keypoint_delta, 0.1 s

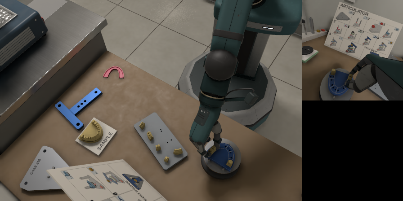R 98 723 277, 28 93 -24, -75 6 -66, 8, tips 16 31 124, 16 62 125, 7 45 63. Camera 797, -8 85 52, 100 9 0

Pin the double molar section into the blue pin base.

R500500500494500495506500505t501509498i501491497m500500500
